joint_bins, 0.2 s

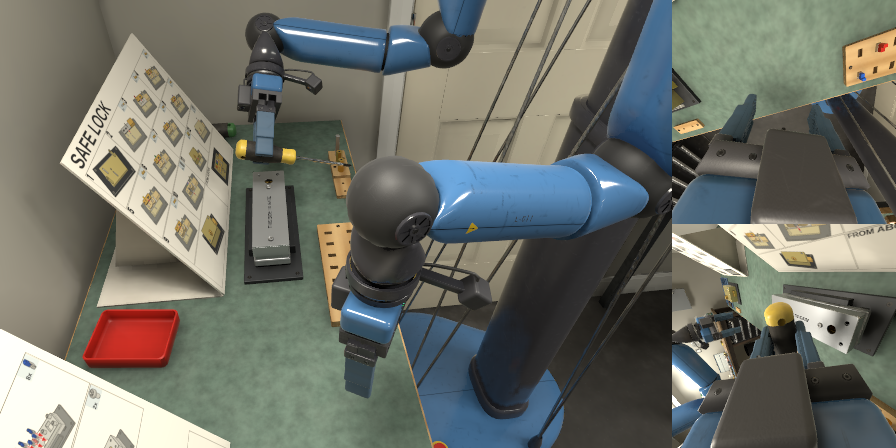R joints 11 -1 96 53 -97 -12, 446 -106 137, 9 79 -60, 17 -61 -77, 33. L joints 16 -15 121 0 -107 -45, 330 286 114, 0 0 -100, -49 -87 0, 75. Torso joints 828. Base. Camera 419 570 575, -11 -74 -67, -99 13 2

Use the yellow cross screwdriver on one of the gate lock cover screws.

118 130 122 151 128 89 0 128 128 128 128 128 128 204 128 128 128 128
